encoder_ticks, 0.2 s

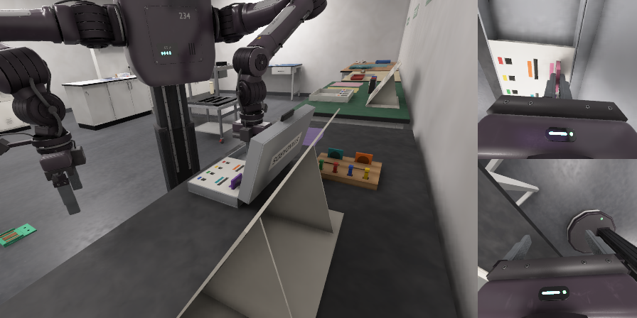R joints 98 83 -119 119 -71 -9 34, 348 -364 93, 0 0 -100, -100 0 0, 110. L joints 101 26 -126 111 -57 -1 110, 396 106 75, 0 0 -100, 88 47 0, 6. Torso joints 793. Base. Camera 959 -244 388, -80 43 -42, 49 87 -5
3164,2993,696,3405,1240,1941,2438,110,3197,2345,613,3313,1394,2032,3294,6,793,0,0,2048

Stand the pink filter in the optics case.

3164,2993,696,3404,1240,1941,2438,110,3186,2340,610,3303,1399,2026,3291,0,793,0,0,2048
